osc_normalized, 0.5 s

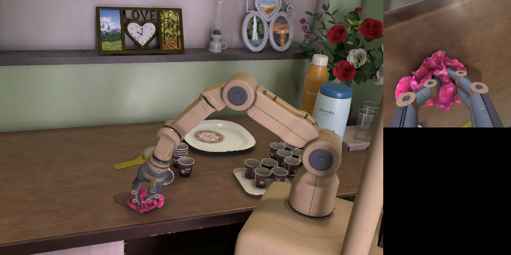R 491 57 21, 33 3 -94, 81 50 30, 0, tips 0 -10 122, 10 3 124, -10 5 124. Camera -39 1007 735, 35 -84 -41, -90 -42 8

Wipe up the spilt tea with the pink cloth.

[0.303, 0.075, -0.007, 0.001, -0.073, 0.009, 1.00, 0.000, 0.000, 0.000, 0.000, 0.000, 0.000, 0.000, 0.000, 0.000]
